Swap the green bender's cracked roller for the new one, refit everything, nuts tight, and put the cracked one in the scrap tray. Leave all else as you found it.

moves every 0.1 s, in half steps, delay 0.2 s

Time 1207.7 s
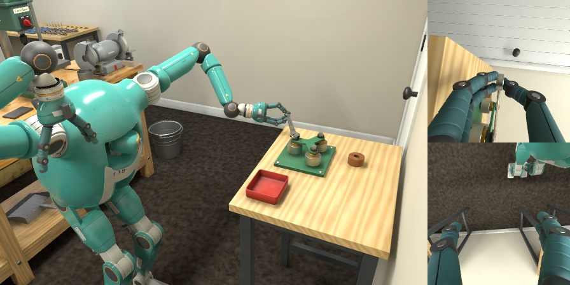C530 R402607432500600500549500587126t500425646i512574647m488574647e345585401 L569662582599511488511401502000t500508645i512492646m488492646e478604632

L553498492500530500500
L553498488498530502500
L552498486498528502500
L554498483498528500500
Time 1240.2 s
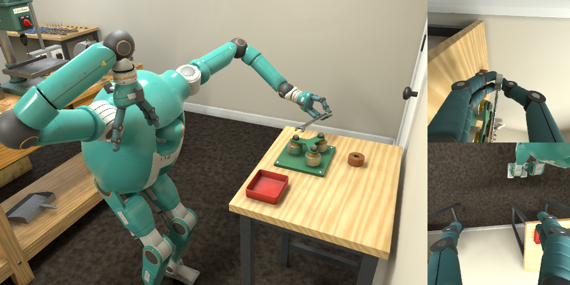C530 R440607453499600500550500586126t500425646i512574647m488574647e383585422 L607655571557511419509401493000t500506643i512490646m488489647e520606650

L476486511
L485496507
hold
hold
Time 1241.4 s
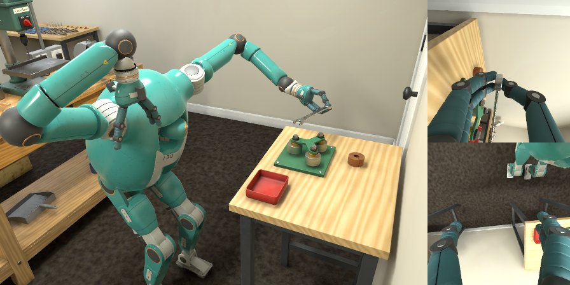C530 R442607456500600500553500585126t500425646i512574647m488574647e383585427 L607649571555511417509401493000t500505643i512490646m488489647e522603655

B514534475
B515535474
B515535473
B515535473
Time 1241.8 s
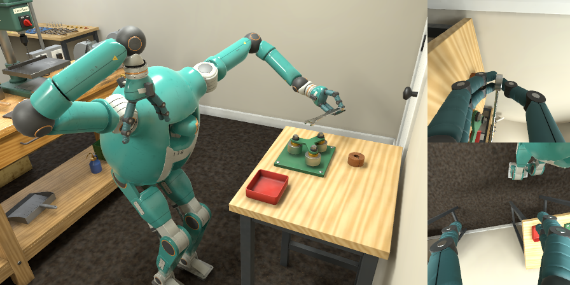C530 R447607463500600500559500581126t500425646i512574647m488574647e386585438 L619649567549511413508401492000t500505643i512490646m488489647e541603656

B514534474
B513531476
B511528479
B510524482
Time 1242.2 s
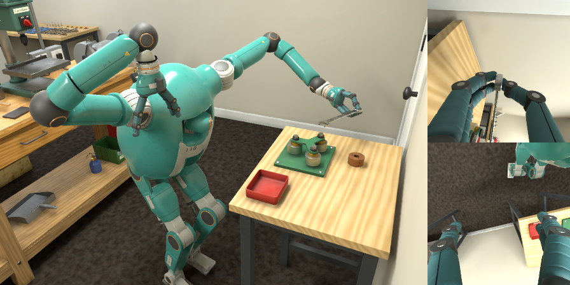C530 R453607470500600500565500576126t500425646i512574647m488574647e391585451 L634649560542511410508401492000t500505643i512490646m488489647e562603655

Lt500472481i500522489m500526487 B508519485
B506514489
B503509493
hold
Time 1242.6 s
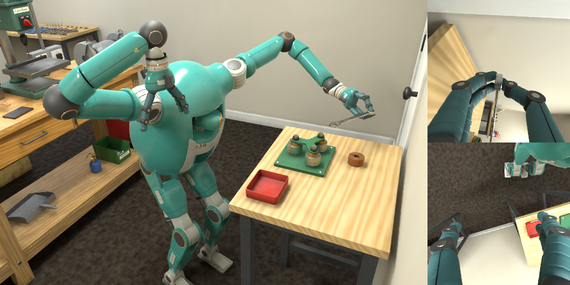C530 R458607475499600500569500572126t500425646i512574647m488574647e394585459 L643650555536511407507401491000t500505643i512490646m488489647e577603654

hold
hold
hold
hold
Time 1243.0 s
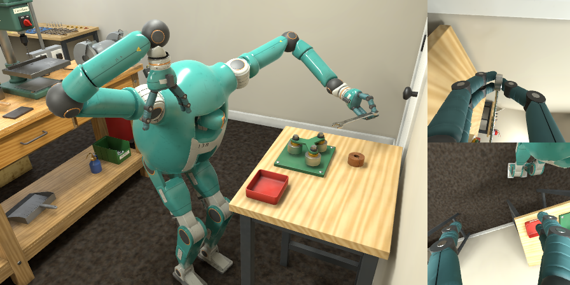C530 R458607477499600500570500571126t500425646i512574647m488574647e395585461 L645649553535511407507401491000t500505643i512490646m488489647e580603653

hold
hold
L498500500
L493504507500498502500
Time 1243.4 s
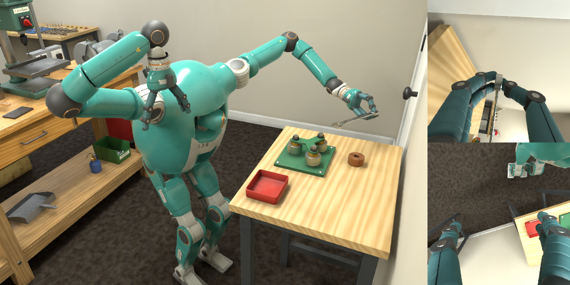C530 R458607476500600500570500571126t500425646i512574647m488574647e395585461 L645649553535511407507401491000t500505643i512490646m488489647e580603653

L487508517500494502500
L477512529498488502500
L469518539498484502500
L459524551498480502500
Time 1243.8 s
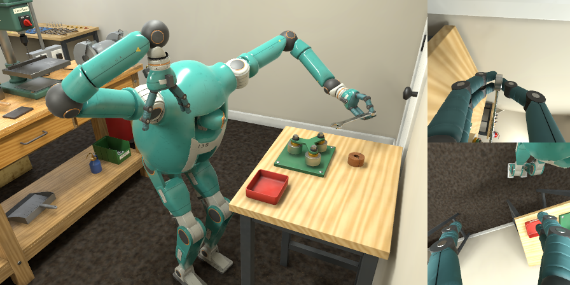C530 R458607476499600500570500571126t500425646i512574647m488574647e395585461 L643651556538511408508401491000t500505643i512490646m488489647e579602655

L454526556498478502500
L455524550498480502500
L461522540498482500500
L471516530498486500500
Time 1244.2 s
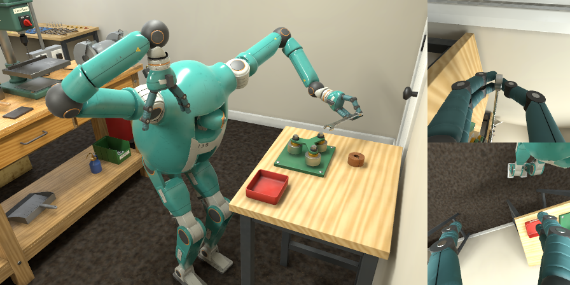C530 R458607476500600500570500571126t500425646i512574647m488574647e395585461 L635655567552511415510401494000t500505643i512490646m488489647e572599661

L481510520498492502500
L491504508
hold
L500500500t500472480i500521490
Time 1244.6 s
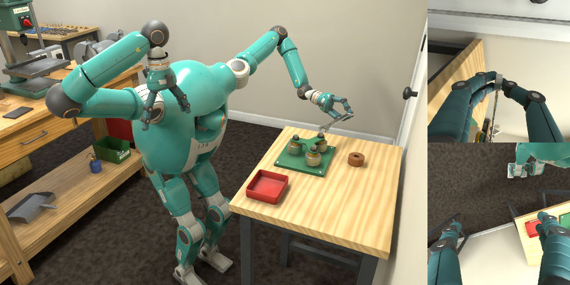C530 R458607476500600500570500571126t500425646i512574647m488574647e395585461 L629659573560510420512401496000t500505643i512490646m488489647e569598664

hold
hold
L501498504498498498500
L503500506
L501504504500498500500
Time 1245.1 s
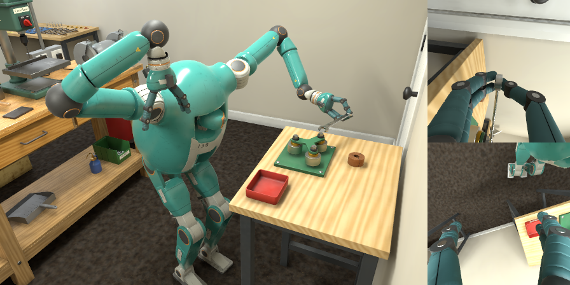C530 R458607476500600500570500571126t500425646i512574647m488574647e395585461 L629659573560510420511401496000t500505643i512490646m488489647e569598664

L498506500
L497506496
L497506494
L497506494
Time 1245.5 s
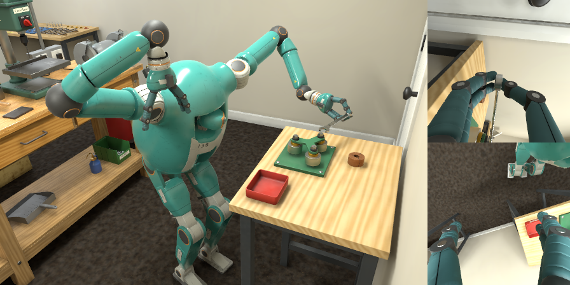C530 R458607476500600500570500571126t500425646i512574647m488574647e395585461 L629659574561509421511401496000t500505643i512490647m488489647e569598664

L495504493
L495504493
L495502493
L495502495
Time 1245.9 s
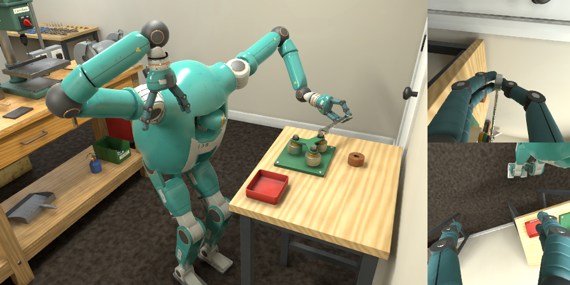C530 R458607476500600500570500571126t500425646i512574647m488574647e395585461 L629661572561509421511401496000t500505643i512490647m488489647e570599663

L495500495
L497500496
hold
hold
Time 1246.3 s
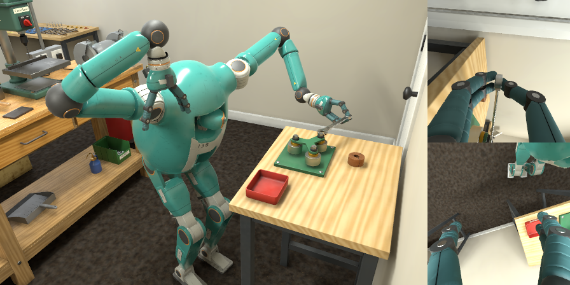C530 R458607476500600500570500571126t500425646i512574647m488574647e395585461 L628661571561509421511401496000t500505643i512490647m488489647e571599662

hold
L495500497
L493500495
L493500493
L492498491
L494498491t500471479m500525487
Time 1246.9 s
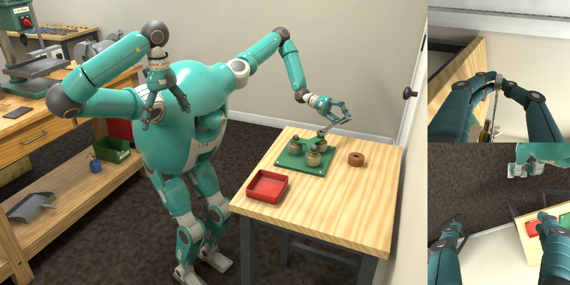C530 R458607476500600500570500571126t500425646i512574647m488574647e395585461 L627661571561509421511401496000t500505643i512490647m488489647e571599662

L497500493498502500500
L502500491498504500500
L508500490500508500500
L517498482500514500500
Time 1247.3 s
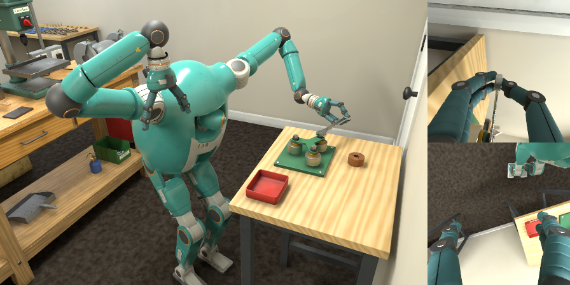C530 R458607476500600500570500571126t500425646i512574647m488574647e395585461 L626661569560509421510401497000t500505643i512490647m488488647e572599662

L523498473500520502500
L528498464500526502500
L531500459500528500500
L530500455500528500500
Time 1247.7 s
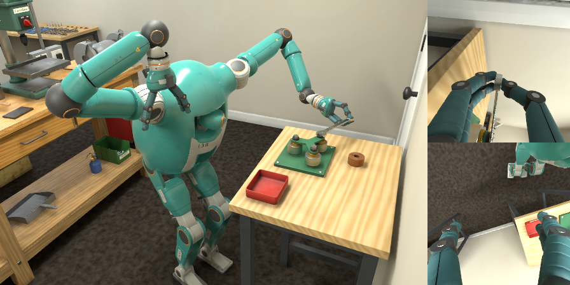C530 R458607477500600500570500571126t500425646i512574647m488574647e395585461 L628661565552509415510401496000t500505643i512490647m488488647e574600660

L528498454500528502500
L525498452500528502500
L523498451498528502500
L521498449498530502500e536520446
